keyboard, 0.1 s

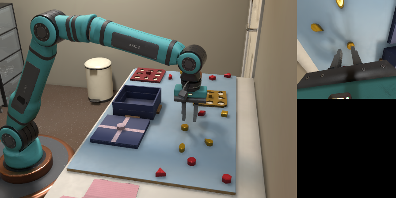R 139 629 1059, 0 100 1, -98 0 18, 28. Base. Camera 695, -1 46 89, 100 1 0

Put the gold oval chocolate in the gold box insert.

> a7 f2 s24
